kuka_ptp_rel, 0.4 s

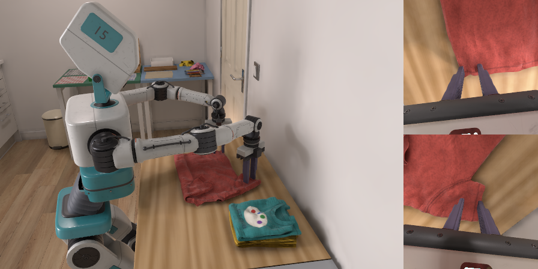R joints 92 9 -106 44 -77 81 -80, 619 -121 21, 0 0 -100, 92 40 0, 34. L joints 91 22 -99 62 -86 83 -62, 589 165 20, 1 0 -100, -98 20 -1, 34. Torso joints 268. Base. Camera 49 -1171 795, 29 86 -43, 94 -33 -2

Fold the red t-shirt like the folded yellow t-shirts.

R: PTP_REL {A1 -0.25, A2 -0.10, A3 -0.04, A4 -0.19, A5 -0.07, A6 -0.19, A7 -0.07}
L: PTP_REL {A1 -0.19, A2 -0.05, A3 -0.04, A4 -0.11, A5 -0.09, A6 -0.17, A7 -0.05}
